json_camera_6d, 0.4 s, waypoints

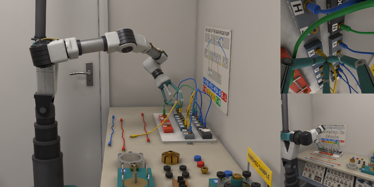R 211 68 2013, 51 80 -32, 55 -59 -59, 3, tips 0 -11 198, 6 2 199, -6 1 199. Base. Camera 583, 0 -98 -21
{"arm": {"position": [0.211, 0.068, 2.013], "rotation": [0.658, -0.130, 0.742, 0.551, -0.588, -0.592], "gripper": 0.003, "thumb": [0.000, -0.011, 0.198], "index": [0.006, 0.002, 0.199], "middle": [-0.006, 0.001, 0.199]}, "base": [0.000, 0.000, 0.000]}

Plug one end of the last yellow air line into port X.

{"arm": {"position": [0.212, 0.076, 2.013], "rotation": [0.657, -0.130, 0.742, 0.551, -0.589, -0.591], "gripper": 0.000, "thumb": [0.000, -0.008, 0.197], "index": [-0.004, -0.002, 0.196], "middle": [0.004, -0.002, 0.195]}, "base": [0.000, 0.000, 0.000]}
